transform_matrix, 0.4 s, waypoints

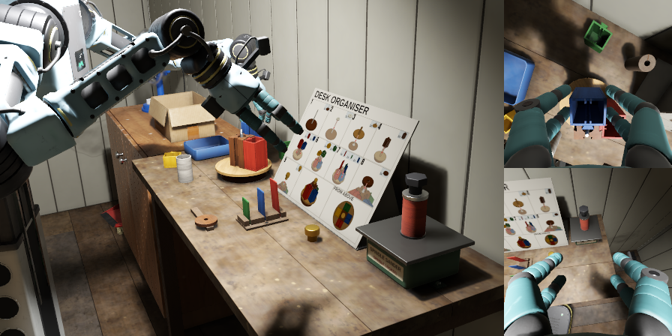R 471 -358 329, 68 10 -73, 15 -99 0, 69, tips 19 -42 131, 19 43 131, -19 42 131, -19 -42 131. L 537 351 158, 13 12 -99, 65 -76 -1, 47, tips 19 32 131, 19 -31 131, -19 -32 131, -19 33 131. Base. Camera 319 -1172 567, 12 93 -34, 99 -15 -5
right matrix: 0.722 0.145 0.676 0.471 0.103 -0.989 0.103 -0.358 0.684 -0.004 -0.730 0.329; gripper: 0.069; thumb: 0.019 -0.042 0.131; index: 0.019 0.043 0.131; middle: -0.019 0.042 0.131; ring: -0.019 -0.042 0.131
left matrix: 0.752 0.647 0.125 0.537 0.637 -0.762 0.115 0.351 0.170 -0.007 -0.985 0.158; gripper: 0.047; thumb: 0.019 0.032 0.131; index: 0.019 -0.031 0.131; middle: -0.019 -0.032 0.131; ring: -0.019 0.033 0.131
base: 0.000 0.000 0.000

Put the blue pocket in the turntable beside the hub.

right matrix: 0.722 0.145 0.677 0.472 0.102 -0.989 0.104 -0.358 0.685 -0.006 -0.729 0.329; thumb: 0.019 -0.043 0.131; index: 0.019 0.042 0.131; middle: -0.019 0.043 0.131; ring: -0.019 -0.043 0.131
left matrix: 0.752 0.647 0.127 0.537 0.636 -0.763 0.116 0.351 0.172 -0.006 -0.985 0.107; thumb: 0.019 0.031 0.131; index: 0.019 -0.032 0.132; middle: -0.019 -0.016 0.128; ring: -0.019 0.016 0.127
